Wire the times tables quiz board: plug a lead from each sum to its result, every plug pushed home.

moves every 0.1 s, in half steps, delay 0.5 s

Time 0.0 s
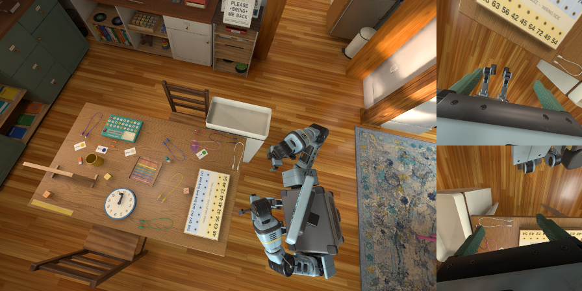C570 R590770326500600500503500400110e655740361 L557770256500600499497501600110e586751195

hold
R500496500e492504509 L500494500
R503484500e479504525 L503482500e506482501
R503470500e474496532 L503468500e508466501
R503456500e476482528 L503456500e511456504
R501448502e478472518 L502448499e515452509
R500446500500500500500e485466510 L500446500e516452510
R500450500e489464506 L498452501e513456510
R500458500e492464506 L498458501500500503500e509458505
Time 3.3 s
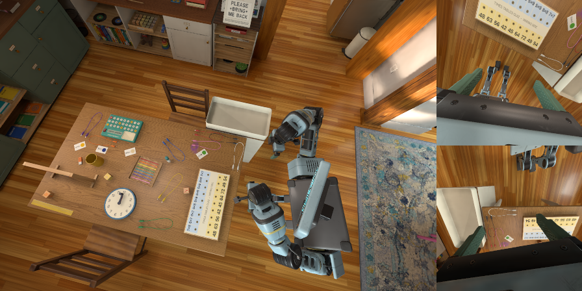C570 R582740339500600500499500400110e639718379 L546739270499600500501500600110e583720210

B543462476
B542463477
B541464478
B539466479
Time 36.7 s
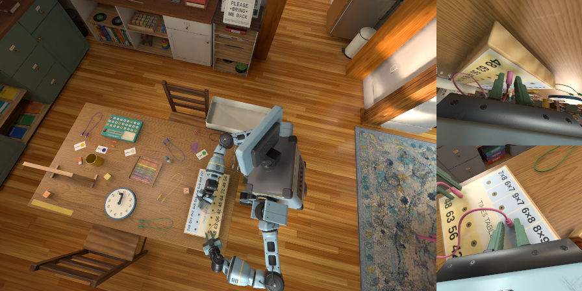C570 R483839258467571438412500547021e524789365 L497839219474571565407500463022e584781168

R527434561512524493500 L523436455500516500500e510506502
R516446551518536488500 L516438469499528498500
R511448551522546479500e497432487 L508440491496538498500
R510446556524552475500 L500440516493546498500
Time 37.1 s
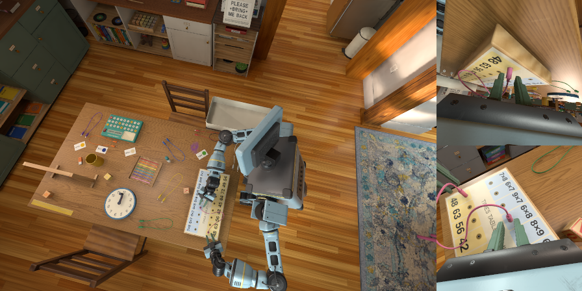C570 R486833263466571438412500548021e524787370 L499833214473571565407500463022e588781169

R510444562522556474500 L491440536489552499500
R510452569520556471510 L484446550487554500510
R513460575517556468500 L477456560486554501500
R512468581513558466500 L474466569483554504500
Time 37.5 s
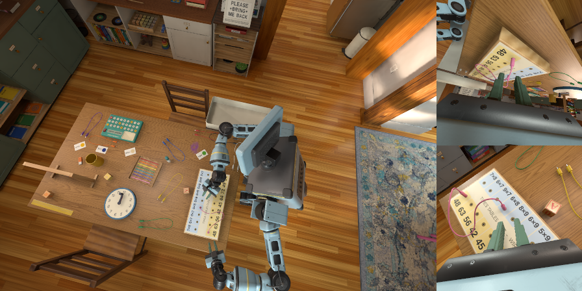C570 R491820276460579453423500564021e522776379 L503820206483571568403500476022e590781169

R515472581510558465500 L469472572478552508500
R516476583506558464500 L466474575475548510500
R517476580502556465500 L462476576473546514500
R517478580499556464500 L460480577473544517500
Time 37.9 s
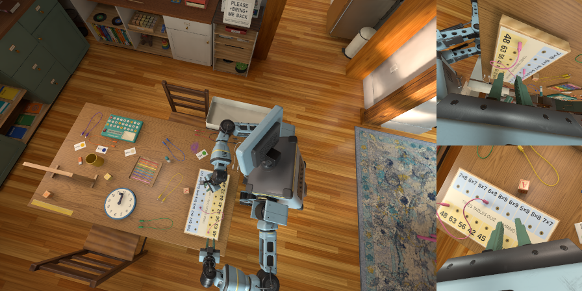C570 R492809290464591481455500589031e523763376 L500807214509577563401499514031e574776168

R517478577495556465500 L457480577472542523500
R516480575493556467500e515488565 L456480578470538527500e416458559
R516480573489556468500e521482573 L453482578470534533500e424454562
R516478573484556469500 L452482576471530537500e433460563
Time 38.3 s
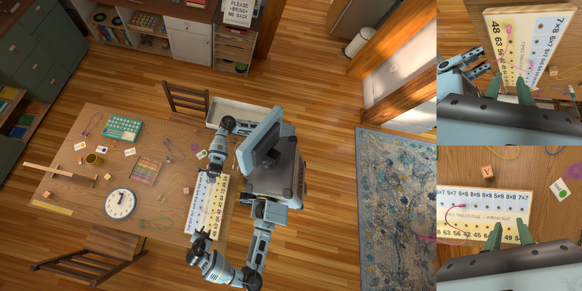C570 R495803307485599499496501600031e524759381 L493801229524587543413500550032e551770172

R515478571480554470500 L452482576471526540500e440462565
R512480571478554474500 L450480575472522541500
R509480570475556476500 L451480572474520544500
R508480569474556478500 L452482571474518547500
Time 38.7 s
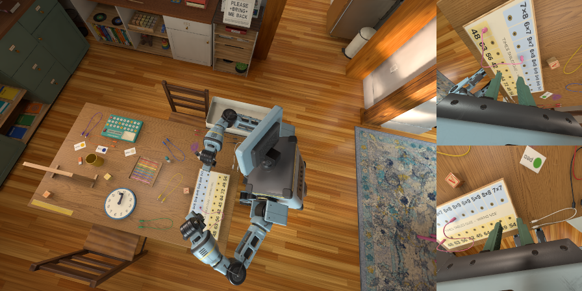C570 R498798324510599496537500593031e526758393 L484797246517597515433500574032e530763183

R508480569471556480500 L454482569475514549500
R505480569469554484500 L457480567477510548500
R502480566470552489500 L459480560480508545500
R501480561472548492500 L465482552482506541500e480474561
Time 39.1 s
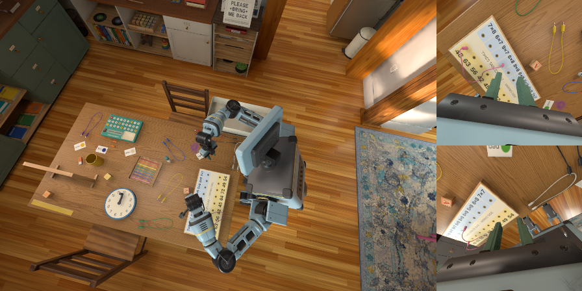C570 R501794339524594474572501570031e532760411 L473793262489599493448500585032e517754197

R501484554476540494500e570528556 L472486544484504534500
R501486546482530497500 L478488536489502525500
R500494526 L485494520496500514500
R498498507497504500500
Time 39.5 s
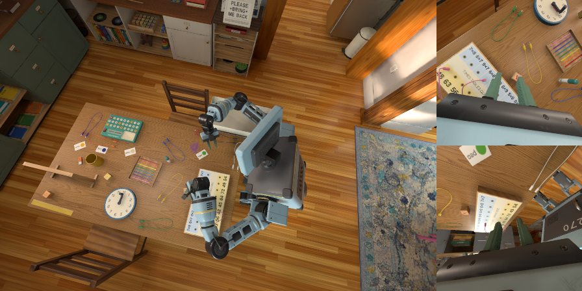C570 R502790352521583448592501539031e545766431 L464790275458589480456500590032e508748212

L499500498500500500500
hold
R501500502 B499500498
B495500488
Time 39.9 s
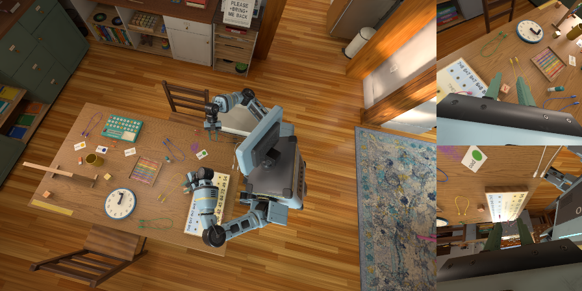C570 R502786365505571430600500507031e559772443 L457786285436572471459500591032e504744224

B488499471
B480499454
L506498501 B475499443
B474499441
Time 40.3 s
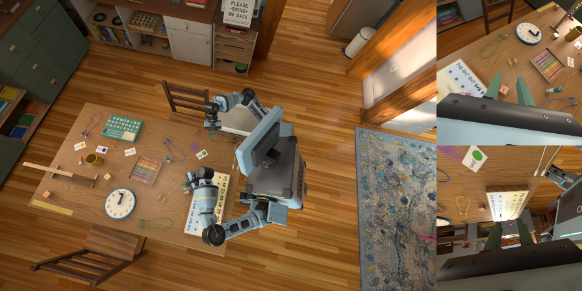C570 R502786365505571429600500507031e560772444 L457786286436571471459500591032e504744225

B478500447
B484500461
B492500480
hold
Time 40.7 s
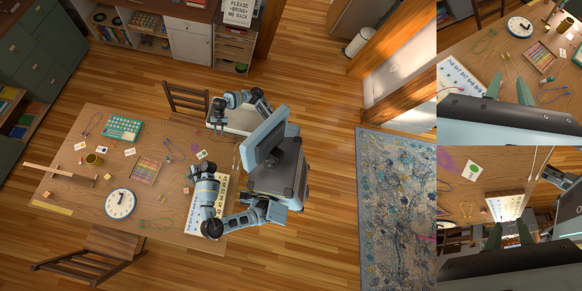C570 R514786375498571429600500497031e576772447 L461786300433571478468500595032e502744233

hold
hold
hold
hold
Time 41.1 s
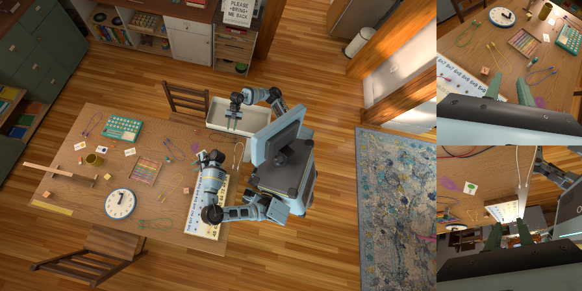C570 R533786386488571430599500483031e607772448 L470786319431571487482500598032e501744248

hold
hold
R503516482
R508534460
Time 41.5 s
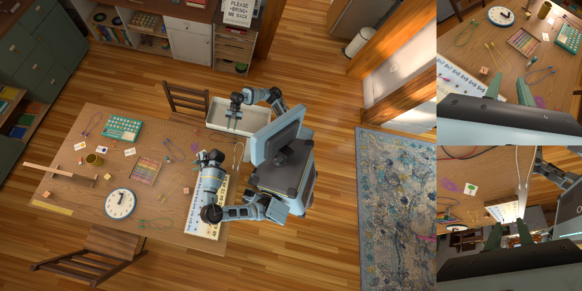C570 R532786386488571430599500483031e608772448 L470786319431571487482500598032e501744249

R513554437502500499500
R516568422504500499500
R517576414504500499500
R518580412504502499500
R517582414506502498500
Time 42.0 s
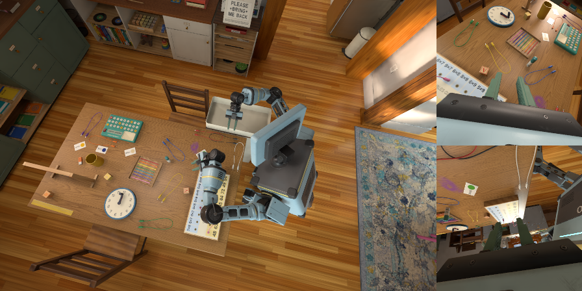C570 R533787384488571430599500483031e608772448 L470786319431571487482500598032e501744249

R516582416506500498500
R516584419504500499500
R516588422506502501500
R514588429
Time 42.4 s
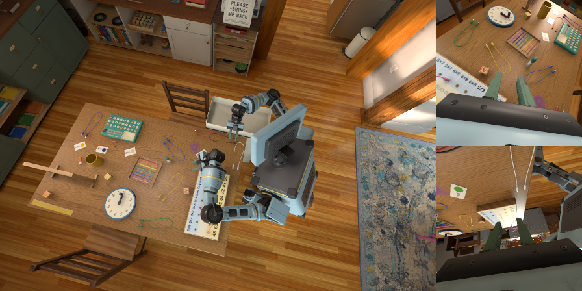C570 R536801369488572432599500483031e606777447 L470786319431571487482500598032e501744249

R513584440504500499500e464534472
R508572460
R505556478
R504530492
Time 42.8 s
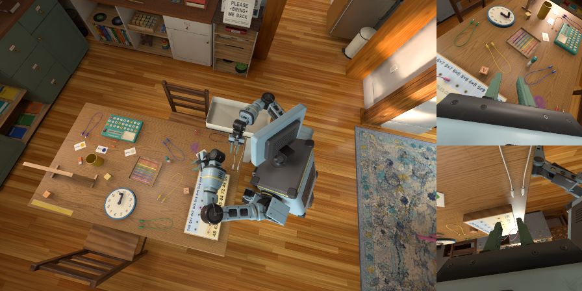C570 R540819350489575435599500483031e598784443 L470786319431571487482500598032e501744249

R502510499
hold
hold
hold
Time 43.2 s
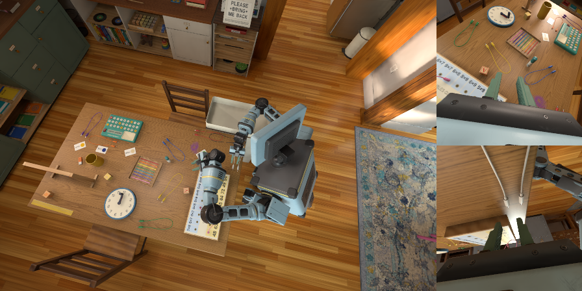C570 R543836337489577437598500483031e591791437 L470786319431571487482500598032e501744249

hold
hold
R498500501
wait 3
R499520493491490502500
R497540487484482503500
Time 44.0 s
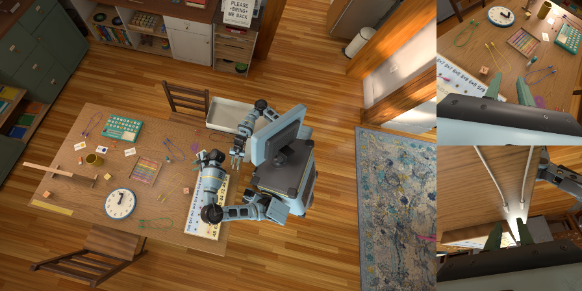C570 R544840336489577437598500483031e591794437 L470786319431571487482500598032e501744249

R498548488487484500500
R498540494493490501500
R500532497
R500524500
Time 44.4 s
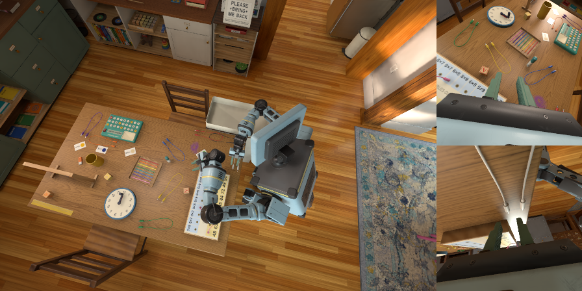C570 R543840336489577437598500483031e591794437 L470786319431571487482500598032e501744249

R500512500
hold
R500504500
hold
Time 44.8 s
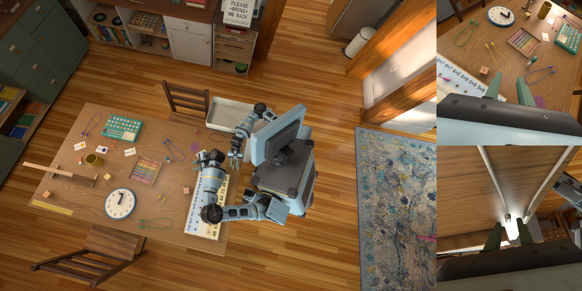C570 R543850334496571429600500494031e592801434 L470786319431571487482500598032e501744249

R500504500500500500468
hold
hold
hold
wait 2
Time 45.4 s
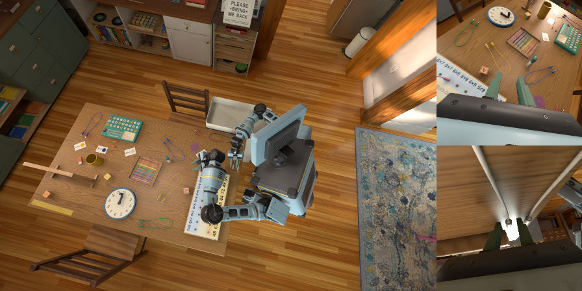C570 R543851334495570429600500494031e593803434 L470786319431571487482500598032e501744249

R500502500 L504502502
R500488500 L525506505500498500500
R498470501502498499500e491478505 L553514511500492500500
R498456501500492500500e485470504 L578520516500478497500e510470559
R498450504500484500500e484472500 L595526518500462497500e525444586
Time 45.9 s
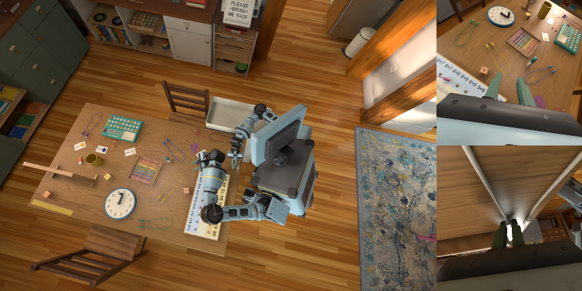C570 R543851334495570429600500494011e593803434 L470786319431571487482500598032e501744249

R495450509500474500500 L609530519500450497500e538436606
R490454516500468500500 L619538518502444496500e546448615
R477466529500462500500 L622542519502442496500e542476611
R466476541500456500500 L622544521502442496500e544486604
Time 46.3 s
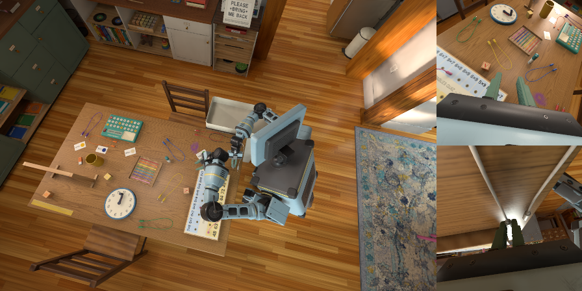C570 R543847334497571429600500495011e592801434 L478788320432571485477500597032e501743252

R460486549499454498500 L620552520503442495500e542504598
R457490551500454500500 L619556521505440496500e533522587
R457494551500454500500 L615566519503440497500e522540577
R458494550500456500500 L610572520503442497500
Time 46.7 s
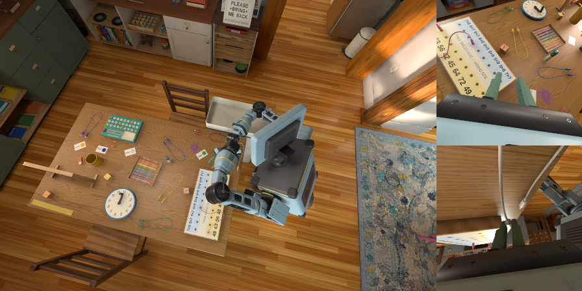C570 R541837337510571430599500515011e588796434 L501795325443572462444500583032e508732273

R463498543500462500500 L602582520505442496500
R468500540501468502500 L592590517506444498500
R468502537501476502500 L571594514504450499500
R465500536501484502500 L550590510502460499500
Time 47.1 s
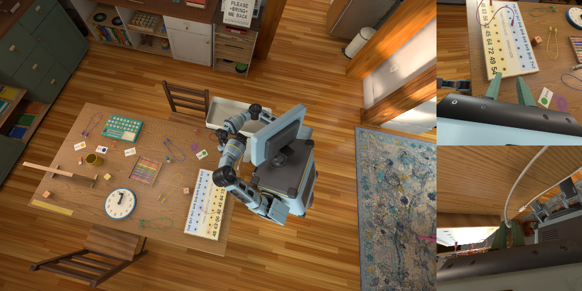C570 R532835348533571437588500547011e579794427 L527806329465574443414500551032e516732294

R467500532 L529578507502474499500
R475500526 L514562504
R487502516 L504536502
hold
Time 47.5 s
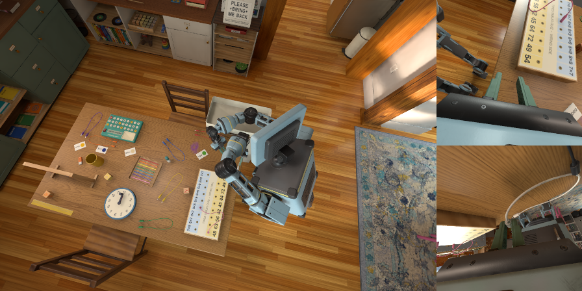C570 R524834357549570448573500569011e569791417 L548824333491576435401499512032e519744308

hold
hold
hold
Re500502500 L499510496496510501500e497526503
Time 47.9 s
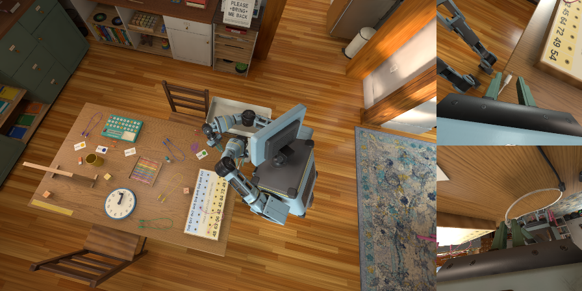C570 R518834363551571451569500572011e565788410 L553840335502576435400500497032e519757313

L498520488490522500500e498546507
L498528488489524499500e502558512
L498530491490522500500e505550509
L501532494e505544509
L500534497498504501500e505528506
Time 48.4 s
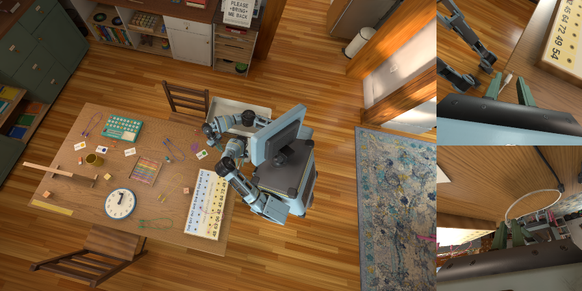C570 R518834363551571451569500572011e564788410 L553840335501576435400500498032e519757313

L499530498
L498520501
L502514499
hold
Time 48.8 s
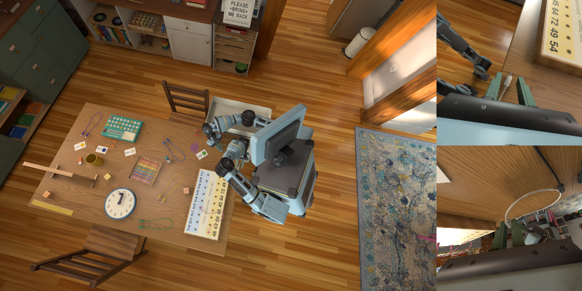C570 R518834363551571451569500572011e564788410 L553846332490571430401500514032e519768315

L500504500
hold
hold
L501502502
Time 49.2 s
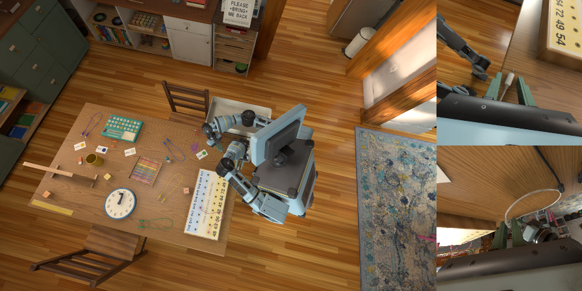C570 R518834363551571451569500572011e564788410 L553851332490571430401500514032e520773316

L501500504500500500468
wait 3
L500494500
L499470498503500500500
L497440497504500499500
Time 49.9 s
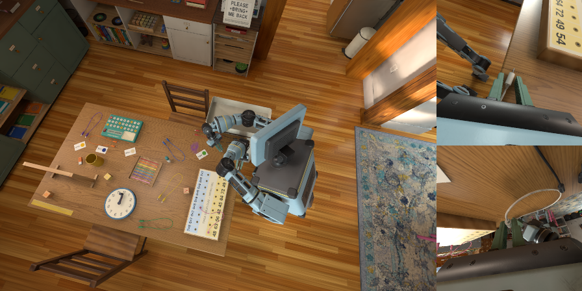C570 R518834363551571451569500572011e564788410 L553851333490571430401501515017e521773316

L493410495512498498500
L489390493520496496500
L486380493530494496500
R499498498 L488378492535492495500
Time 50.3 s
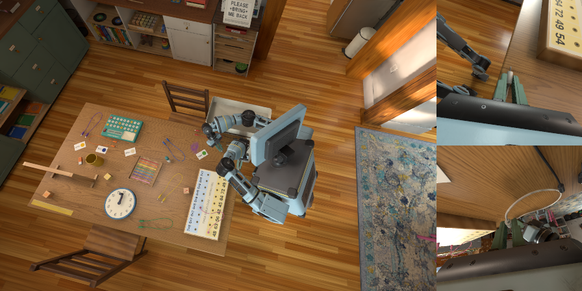C570 R518834363551571451569500572011e564788410 L553850333490571430401500515012e521773316

R499494498 L485376491535492495500e470414408
R500484497500498500500 L481378490535492495500e478418401
R502458493501496502500 L474380485536492496500
R501432489505494506500 L467384476536494496500
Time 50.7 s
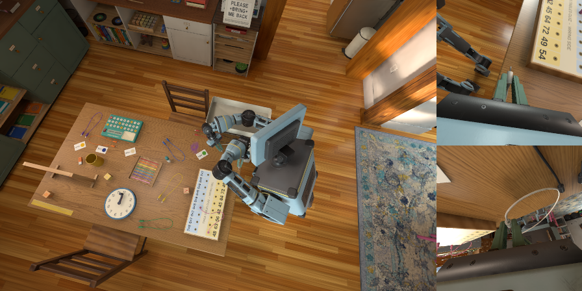C570 R518834363551571451569500572011e564788410 L551830332492579439401500513012e515760309

R500422487513484515500e494438505 L453394461536494496500
R501420486520474525500e493416501 L439408452536494499500
R499414480525466534500e495400494 L425426440536492499500
R498408476527460542500 L415442432536492499500
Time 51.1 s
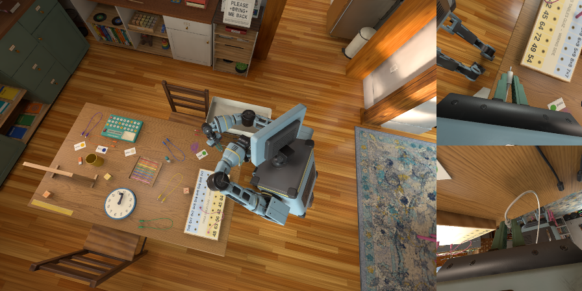C570 R518832363551571452569500573011e564788410 L548804330497593463400500507012e509741289

R497408468525458546500e504392483 L410462426536492499500
R496410457522458549500 L406478424535494502500
R497418443519458552500 L404494421535494502500
R497432427515456553500 L404510421537492501500e549576361
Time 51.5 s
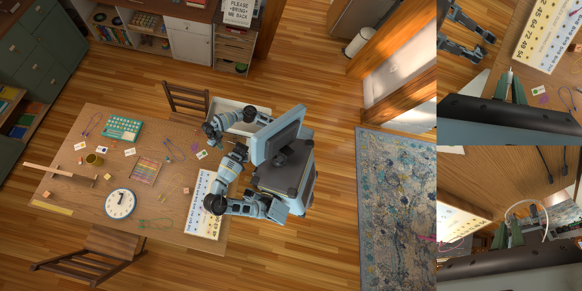C570 R518815360546582467558500582011e563775411 L537782321500599489400500502012e505734261

R497454412509456552500 L408530426538492502500
R497480402505456553500 L413550432537492503500
R495514400501458554500e490502482 L424574443537492503500
R495544406496458555500 L436592454537492503500
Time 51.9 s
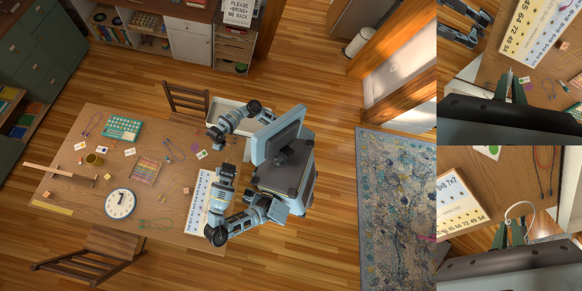C570 R517798354524597491533500594011e564753408 L520775307500599513400500498012e507743227

R493568423491458555500 L451606465535492505500
R493582441486458553500 L464614475535494505500
R494586458484462547500 L476620486529494504500
R495586473485468538500 L482620491521496503500
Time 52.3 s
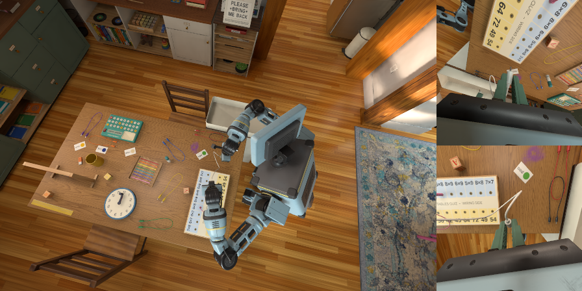C570 R517787336485599500501500600011e565742402 L501781291498592540400501493012e519760200

R498594481489478525500 L491606495510498502500
R498602488493488514500e495580509 L495586497
R499592493497494505500e496564501 L500556500
R500570497e497548497 L500530500
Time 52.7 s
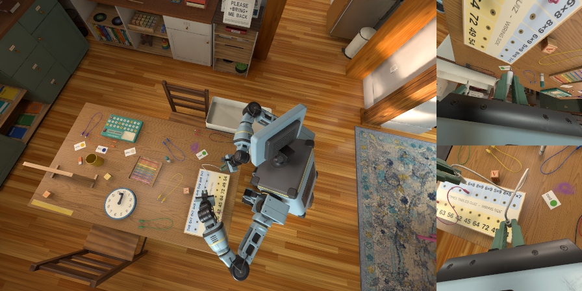C570 R516802317446582481466500594011e562750402 L489806282492576565401500487012e536771185

R500538500 L500512500
hold
R500502503
hold
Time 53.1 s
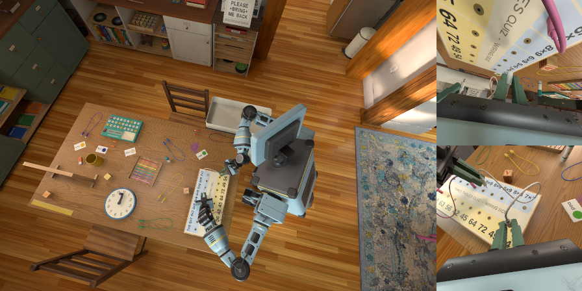C570 R516822313438571466453500588011e561767407 L487827281490571570401500486012e540773183

L501500502503500500500
R500508497 L498506504
R501518494503500500500 L498516507503500500500
R499522496 L499520506
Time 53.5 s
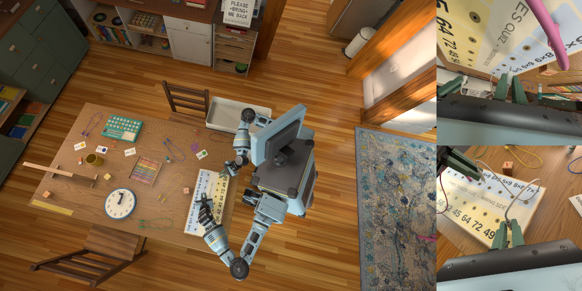C570 R516829312438571466452500588011e561774406 L487829281490571569401500486012e539773184

R499520498 L500520500
R500516500 L500516500
R500514500 L500514500
R500512500 L500512500
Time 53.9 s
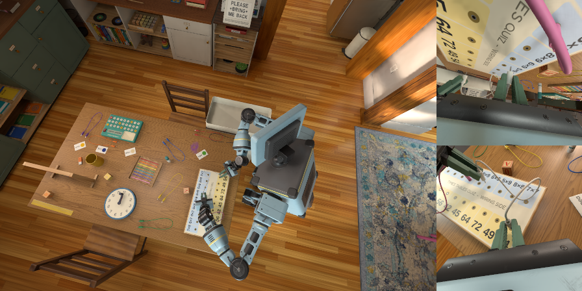C570 R516830312438571466452500588011e561774406 L487830282490570570401500486012e539773184

R500512500 L500510500
R500510500 L500510500
R500510500 L500514500
R500508500 L500516500
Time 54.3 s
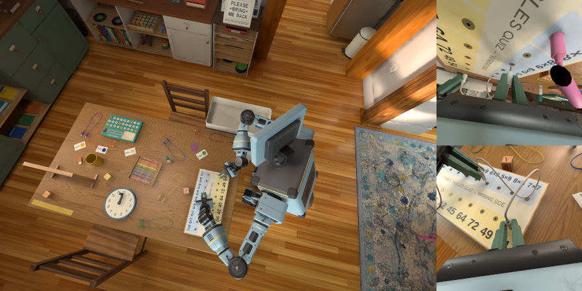C570 R516834312438571467452499588011e560777405 L487834282490570571401500486012e538774184

hold
hold
R500510500
R500516500e499502498 L499518498
